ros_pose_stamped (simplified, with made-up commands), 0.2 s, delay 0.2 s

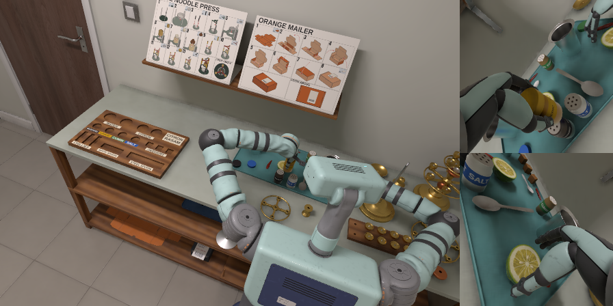R 600 -76 53, 0 0 -100, 87 50 0, 78, tips 12 -6 105, 18 85 105, 3 84 105. L 570 149 137, 0 0 -100, -98 18 0, 32, tips 13 -16 105, 19 -61 105, 4 -61 105. Base. Camera -382 157 1056, 69 19 -70, 35 -93 9
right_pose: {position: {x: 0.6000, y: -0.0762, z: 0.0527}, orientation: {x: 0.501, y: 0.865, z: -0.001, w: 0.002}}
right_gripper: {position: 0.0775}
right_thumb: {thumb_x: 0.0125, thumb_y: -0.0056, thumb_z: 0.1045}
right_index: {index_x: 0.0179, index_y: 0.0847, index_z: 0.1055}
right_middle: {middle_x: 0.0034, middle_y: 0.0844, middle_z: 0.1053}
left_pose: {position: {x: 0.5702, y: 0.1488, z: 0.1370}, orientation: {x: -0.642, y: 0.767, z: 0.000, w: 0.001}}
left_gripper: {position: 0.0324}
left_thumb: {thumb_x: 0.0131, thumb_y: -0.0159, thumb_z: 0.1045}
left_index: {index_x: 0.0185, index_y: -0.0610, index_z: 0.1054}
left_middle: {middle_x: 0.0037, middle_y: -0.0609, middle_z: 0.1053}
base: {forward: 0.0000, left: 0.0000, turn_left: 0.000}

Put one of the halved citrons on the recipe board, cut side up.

right_pose: {position: {x: 0.6005, y: -0.0754, z: 0.0313}, orientation: {x: 0.501, y: 0.865, z: -0.002, w: 0.003}}
right_gripper: {position: 0.0654}
right_thumb: {thumb_x: 0.0127, thumb_y: 0.0010, thumb_z: 0.1047}
right_index: {index_x: 0.0178, index_y: 0.0777, index_z: 0.1056}
right_middle: {middle_x: 0.0035, middle_y: 0.0771, middle_z: 0.1053}
left_pose: {position: {x: 0.5704, y: 0.1488, z: 0.1372}, orientation: {x: -0.642, y: 0.767, z: 0.000, w: 0.001}}
left_gripper: {position: 0.0176}
left_thumb: {thumb_x: 0.0161, thumb_y: -0.0329, thumb_z: 0.1005}
left_index: {index_x: 0.0165, index_y: -0.0500, index_z: 0.1024}
left_middle: {middle_x: 0.0039, middle_y: -0.0541, middle_z: 0.1033}
base: {forward: -0.0001, left: -0.0001, turn_left: 0.000}
